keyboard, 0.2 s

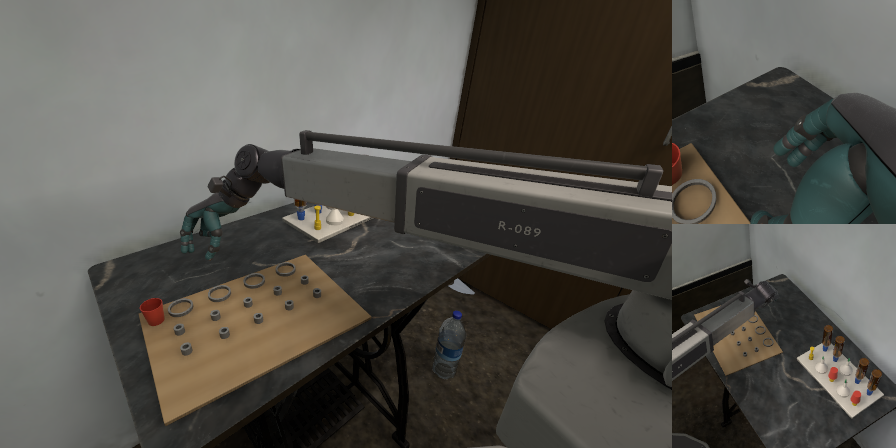R -291 399 606, -16 90 -40, -88 5 48, 50, tips 15 15 122, 23 81 123, 6 80 123, -8 31 79, -18 32 70. Base. Camera 499, 1 48 88, 100 -1 0

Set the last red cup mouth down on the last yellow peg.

> a19 f10 s30 k6 q2 j4
